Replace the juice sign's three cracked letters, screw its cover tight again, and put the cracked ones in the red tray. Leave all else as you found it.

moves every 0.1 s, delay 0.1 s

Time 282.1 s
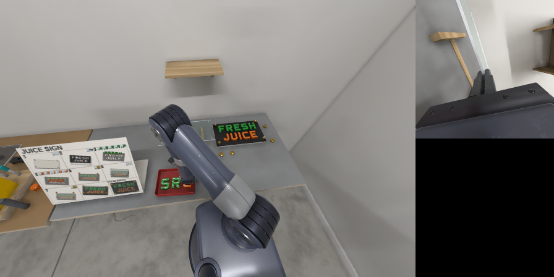C552 R469661370488508599499400508004e473573319 E492552

R550497507
R555498508
R556499508
R556499508
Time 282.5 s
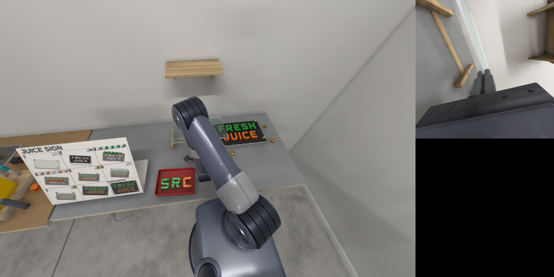C552 R491661373487507599500400507004e492575335 E492552

R556499508
R556498507
R556498507502500500500
R556498508
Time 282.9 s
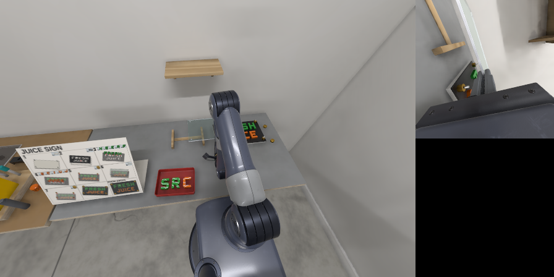C552 R515661377487507599499400507004e524577344 E492552

R556499508
R553498507
R551499506
R543504506501501501500
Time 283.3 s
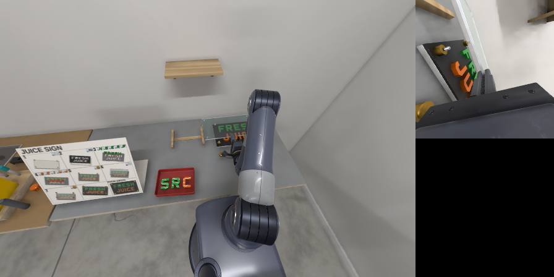C552 R541665383486507599499400507004e558579343 E492552

R532510504
R519513502500501500500
R509513500
R502508499
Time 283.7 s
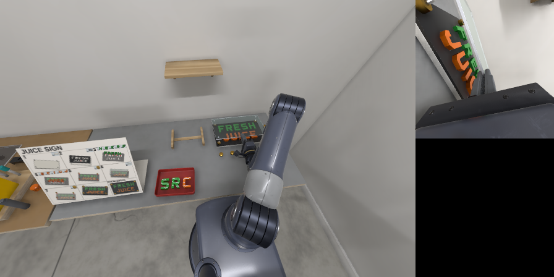C552 R553670385487508599499400508004e568584341 E492552

hold
hold
hold
R500498500502500500500
hold
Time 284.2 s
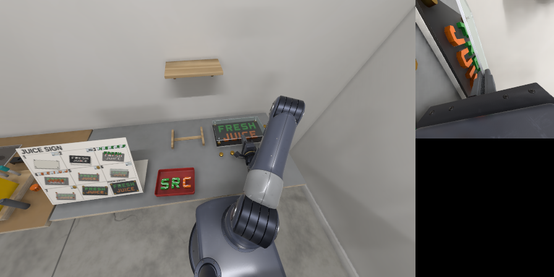C552 R553672385487508599499400508004e568585341 E492552

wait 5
R499498499
hold
hold
hold
